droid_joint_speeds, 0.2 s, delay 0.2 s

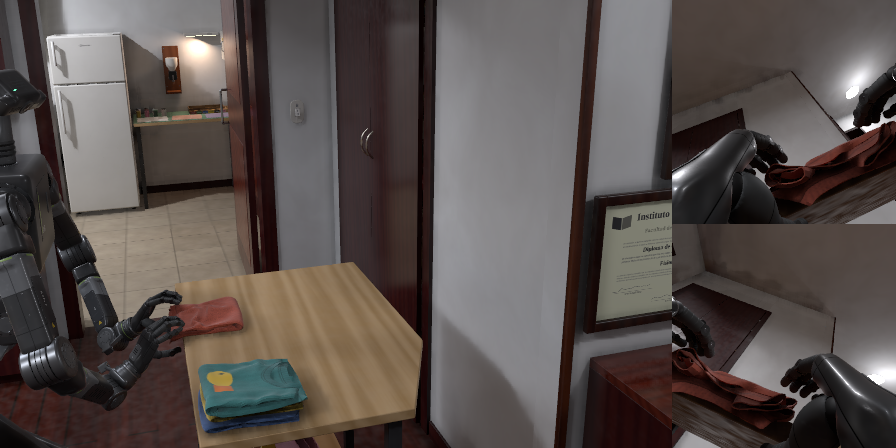R joints 16 26 -83 73 -119 -83 147, 365 -52 2, 91 40 -8, 9 1 100, 68, tips 15 5 124, 21 88 125, 4 89 125, -13 89 122, -26 85 110. L joints 15 29 -82 74 -118 -85 148, 368 89 1, 93 -35 -8, -9 0 -100, 66, tips 15 -6 124, 21 -87 125, 4 -88 125, -13 -90 122, -27 -87 110. Torso joints 311. Base. Camera 376 -1821 834, 23 93 -30, 97 -25 -3

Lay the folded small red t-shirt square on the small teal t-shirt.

[0.00, 0.02, 0.00, 0.05, 0.00, 0.02, -0.02, 0.44, 0.000, 0.013, 0.000, 0.000, -0.012, 0.000, 0.000, -0.012, 0.000, 0.000, -0.010, 0.000, 0.000, 0.000, 0.000, -0.01, 0.02, 0.00, 0.04, 0.00, 0.01, -0.03, 0.46, 0.000, -0.008, 0.000, 0.000, 0.006, 0.000, 0.000, 0.012, 0.000, 0.000, 0.011, 0.000, 0.000, 0.000, 0.000, 0.000, 0.000, 0.000, 0.00]
